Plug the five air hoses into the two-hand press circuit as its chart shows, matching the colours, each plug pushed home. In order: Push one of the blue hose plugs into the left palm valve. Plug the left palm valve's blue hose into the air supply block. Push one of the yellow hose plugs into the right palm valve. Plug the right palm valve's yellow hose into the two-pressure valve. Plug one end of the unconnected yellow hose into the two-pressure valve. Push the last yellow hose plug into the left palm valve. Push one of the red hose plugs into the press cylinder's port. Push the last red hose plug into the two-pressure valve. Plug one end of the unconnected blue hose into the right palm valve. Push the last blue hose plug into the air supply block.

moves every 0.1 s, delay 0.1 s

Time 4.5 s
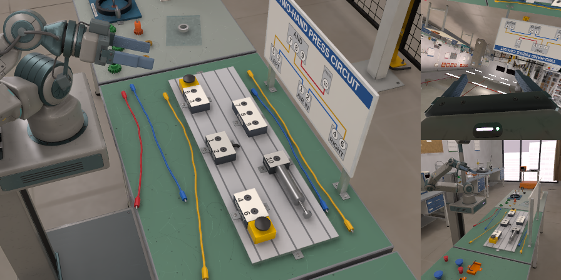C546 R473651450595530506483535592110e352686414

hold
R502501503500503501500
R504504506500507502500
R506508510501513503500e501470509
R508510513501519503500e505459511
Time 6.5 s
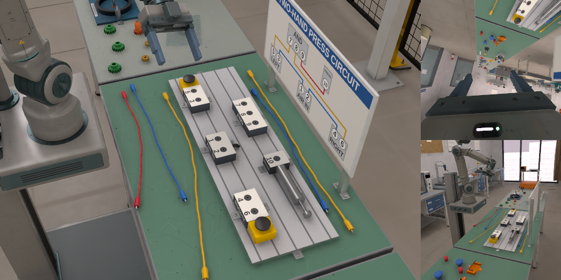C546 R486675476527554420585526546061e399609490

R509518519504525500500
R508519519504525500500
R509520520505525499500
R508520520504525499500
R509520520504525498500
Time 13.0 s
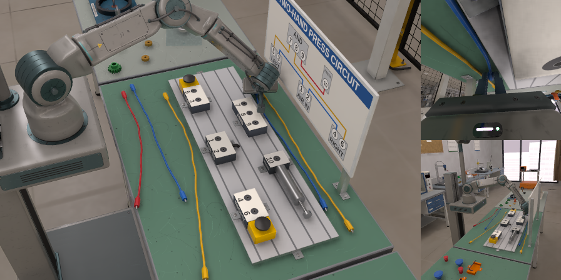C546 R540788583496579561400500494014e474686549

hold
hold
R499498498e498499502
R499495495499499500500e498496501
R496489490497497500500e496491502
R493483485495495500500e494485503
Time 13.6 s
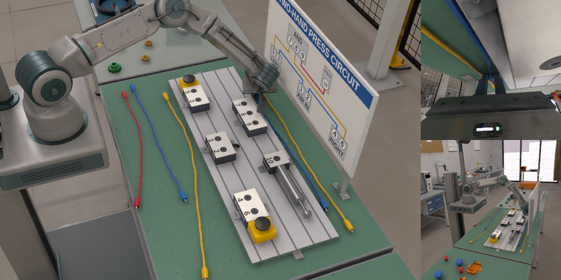C546 R540787581496579561400500493014e473685549

R488479482492492499500
R483478481489489498500
R480478482486486497500
R478479485485485497500
R478480487485485497500
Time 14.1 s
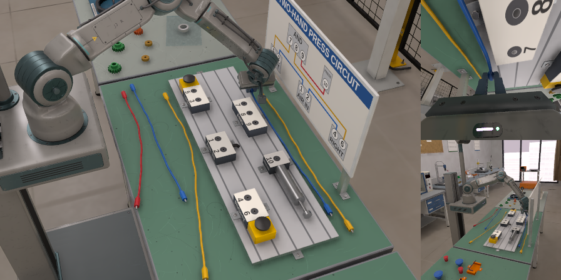C546 R533777573490589545403501476014e465673554

R478481488486485496500e473482520
R479482489486485495500
R480483491486485494500
R481484491486485493500
R482485492487486492500
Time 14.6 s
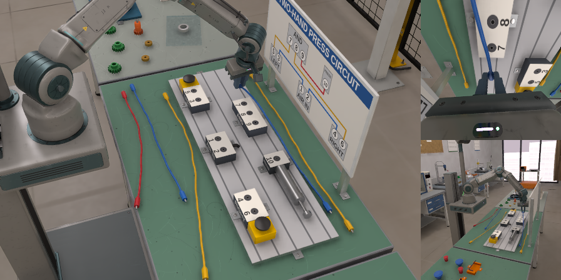C546 R523767567490598520412500452014e451664563

R482486493487486492500
R483487493488485491500
R483488493488485491500
R484489494489485490500
R484490495489485489500e462493514
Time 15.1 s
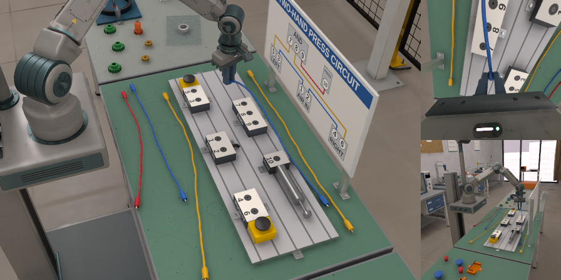C546 R515761564501600500426501433014e438658569

R485492495490485489500
R485493495490486489500
R486495496491486488500
R486496497492485487500
R485498497492485487500
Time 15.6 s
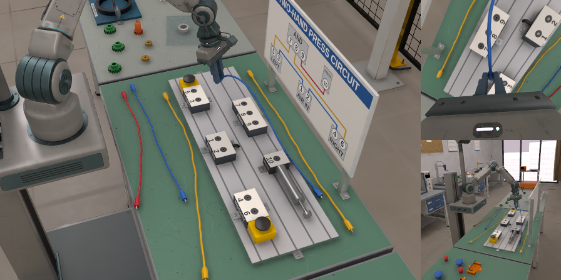C546 R507757561525596485448501415014e416653575

R486500497493486487500
R486502498494486487500
R486503498495485486500
R486505498495485486500
R486508498496485485500
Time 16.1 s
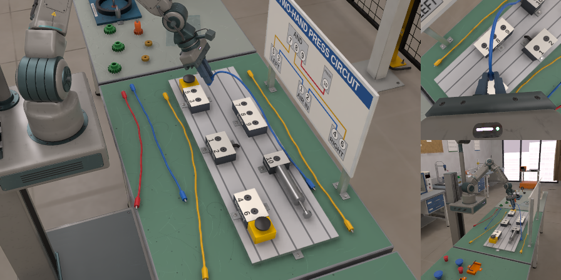C546 R500757560550585486472500404014e406646572

R487510498496486485500
R488511499498486485500
R488513500499485485500
R489515502500486486500
R491515502500488489500
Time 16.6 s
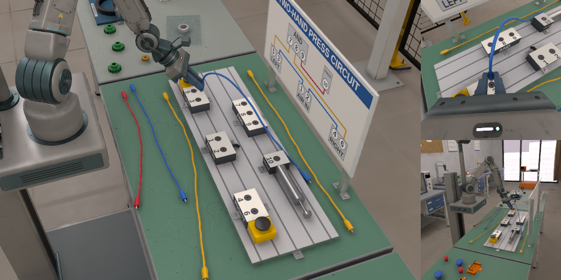C546 R493763560572569498497500400014e419641565

R494512502500492492500
R496508501500495495500
R498505500
R499501500500499499500
R501500499
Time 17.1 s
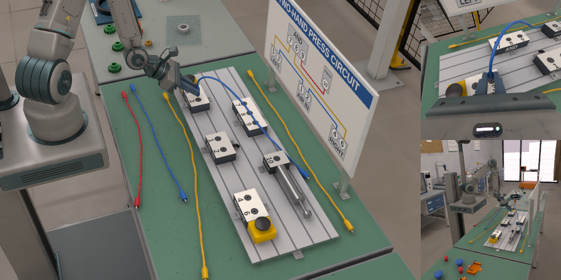C546 R490768561578562506507500400014e421647569

hold
hold
hold
R500500500
R500502501499500500500
R501504501
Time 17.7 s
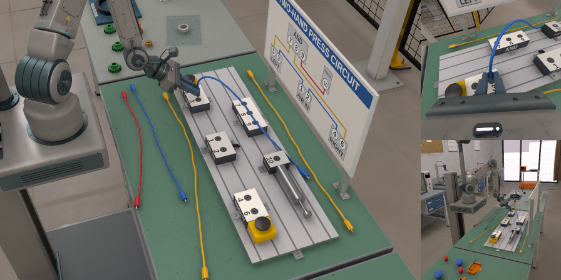C546 R491768561578562506508500400014e421647569

R501506500
R501507499
R500507500
R501506501
R501504501
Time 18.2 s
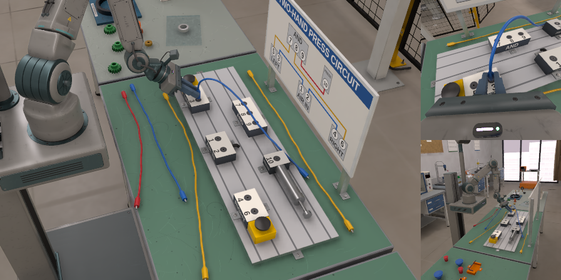C546 R491771561579562505507499400014e422650571

R499504500
R497505499
R498506499
R500507498
R500511499499500503500
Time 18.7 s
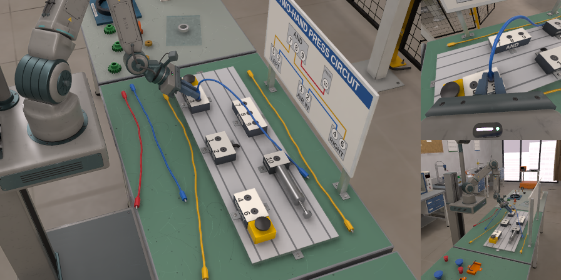C546 R491772561579560506508500400013e423652572

R500515500
R499515500
hold
hold
R500507500499499503500
R500503500
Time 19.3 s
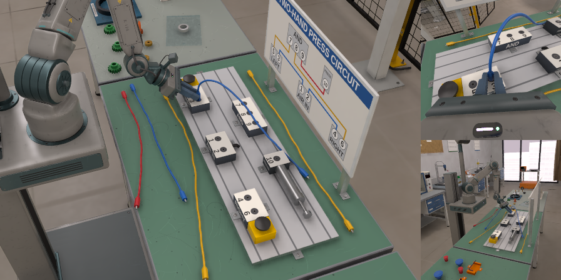C546 R491773561580560506507500400013e423654573

R500501500499499502500
R500499500
R500498500
hold
hold
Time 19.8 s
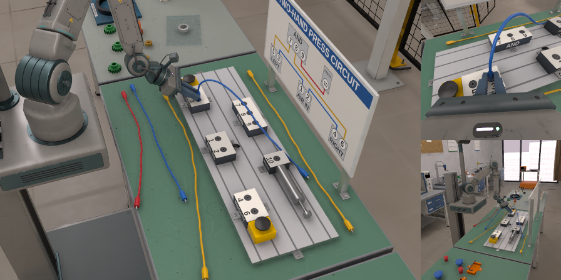C546 R491773561579562506508499400013e423652572

R500499500500500500518
hold
R497499500
R493498499
R488495499500499502500
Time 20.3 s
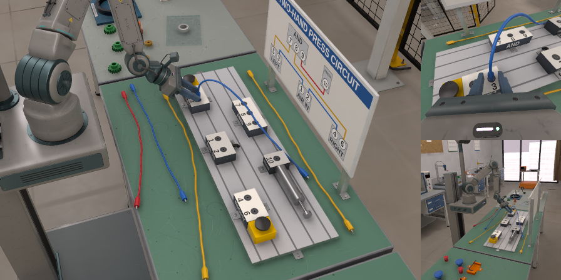C546 R490773561578562506508499400031e422652572

R486493498499498505500
R486492496499496510500
R488492495498493514500
R493493492498491516500
R498493491497490517500
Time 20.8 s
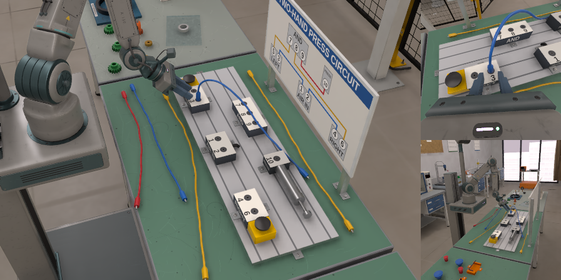C546 R484769559568573510515499401031e425639561

R502494488496490518500
R504494487496489517500
R506494484496488516500
R508493483495487515500
R510493481494486514500
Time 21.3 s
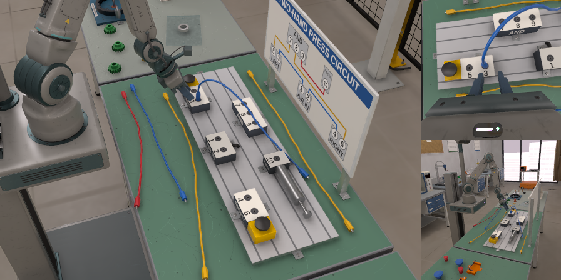C546 R485767554545588514532499405031e434630542

R512493480494485513500
R514494479494484512500
R516494478493484512500
R517494477493484511500
R518494476493484510500
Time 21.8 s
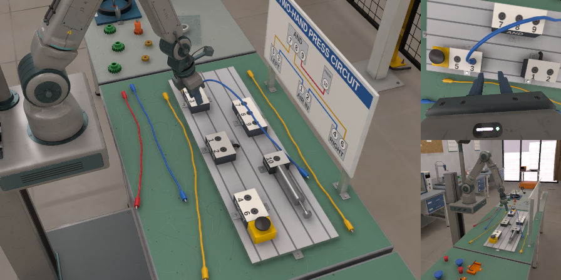C546 R492763543518598511558499418031e449627512

R518495475493484509500
R520496475493483508500
R521497476492483507500
R522497475492482507500
R523497476492482506500
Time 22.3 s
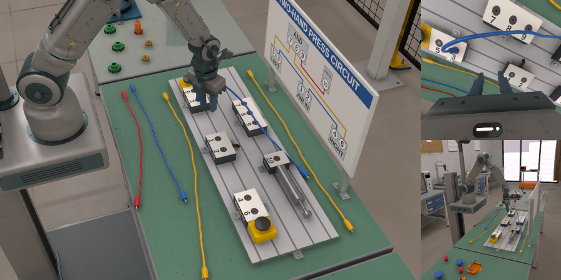C546 R502761530502600501579499439031e457631499

R524497475492482505500
R525498476492482504500
R526500476491482504500
R528501477491482503500
R529501477491481502500
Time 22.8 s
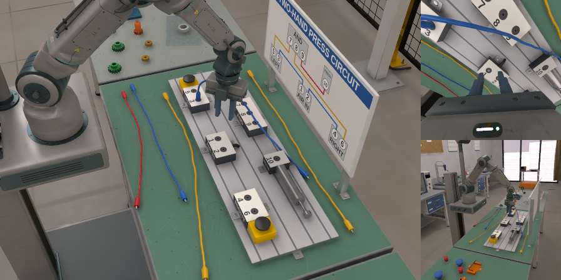C546 R515760518495599487594500467031e464638496

R530502478492481501500
R531503478492482501500
R531504478491482501500
R532505480491481500500
R534506481491481499500
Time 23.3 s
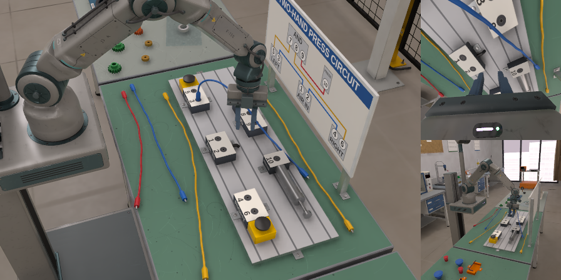C546 R530761507499596472600500498031e471646496

R535508482491482499500
R536510483491482498500
R536512485491482497500
R536513486491482496500
R537516488491482496500
